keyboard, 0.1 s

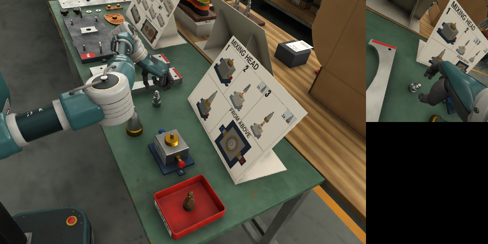R -51 623 820, 0 100 0, 100 0 2, 48, tips 15 15 124, 24 78 125, 6 79 125, -10 40 66, -21 39 59. Camera 723, 5 70 71, 100 -7 0

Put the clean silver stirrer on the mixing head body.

> a1 f7 w1 x8 index 0 -1 0 middle 0 -1 0
